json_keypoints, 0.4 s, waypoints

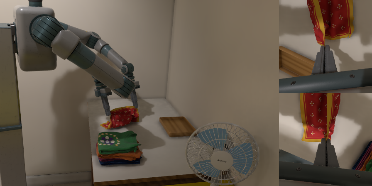R 443 13 880, 18 -23 -96, 19 -95 26, 2. L 659 64 883, 15 -30 -94, -18 93 -33, 2. Base. Camera -101 -1444 1539, 44 84 -32, 89 -44 5
{"right": {"points": [420.9, 39.7, 995.1, 440.5, 22.8, 877.4, 444.6, 2.2, 883.0]}, "left": {"points": [641.0, 100.6, 995.7, 657.1, 74.4, 879.2, 661.1, 54.2, 886.3]}, "base": [0.0, 0.0, 0.000]}

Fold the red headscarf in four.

{"right": {"points": [420.0, 41.4, 994.2, 439.6, 23.6, 876.7, 443.4, 4.7, 881.9]}, "left": {"points": [640.4, 101.7, 994.3, 656.5, 74.8, 878.0, 660.2, 55.7, 884.7]}, "base": [-0.1, 0.0, 0.000]}
